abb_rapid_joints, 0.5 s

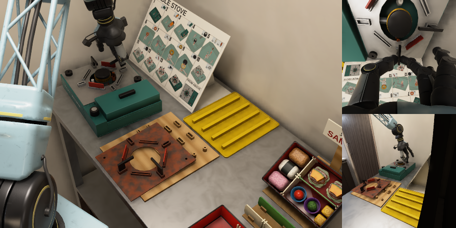R joints -26 47 6 87 -20 36 -22, 783 372 134, 25 -1 -97, 38 92 9, 0, tips 0 -13 175, 30 94 176, 0 10 178, -30 94 176. Torso joints 588. Camera -116 -457 969, 61 41 -68, 56 -83 1
MoveAbsJ [-25.8,46.7,5.9,87.3,-20.4,35.6,-21.9], vmax, fine, tool0;
g_MoveTo 0.3;
Set_thumb [0.0,-13.3,175.3];
Set_index [30.3,94.2,176.2];
Set_middle [0.0,10.4,177.8];
Set_ring [-30.3,94.1,175.9];
Set_torso [588.1];

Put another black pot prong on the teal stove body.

MoveAbsJ [-26.4,47.3,5.2,88.0,-21.0,34.0,-21.0], vmax, fine, tool0;
g_MoveTo 0.0;
Set_thumb [0.0,-2.6,170.5];
Set_index [30.3,94.1,176.3];
Set_middle [0.0,-6.5,169.8];
